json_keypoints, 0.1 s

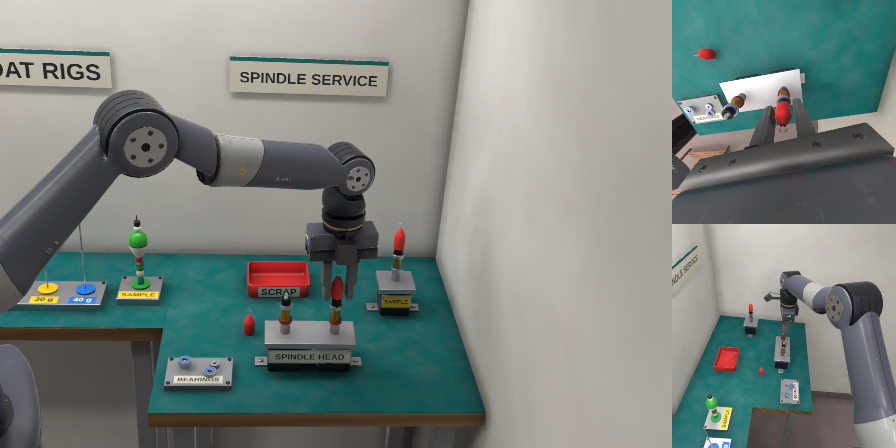R 663 53 150, -1 0 -100, 98 -18 -1, 27. Base. Camera 186 -1042 921, 34 81 -48, 93 -36 6
{"arm": {"points": [664.0, 53.0, 269.7, 639.9, 57.4, 149.9, 686.4, 49.0, 149.6]}, "base": [0.0, 0.0, 0.000]}

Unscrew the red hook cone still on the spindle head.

{"arm": {"points": [664.3, 53.9, 269.9, 644.0, 67.9, 150.1, 681.9, 39.5, 149.7]}, "base": [-0.1, 0.0, 0.000]}
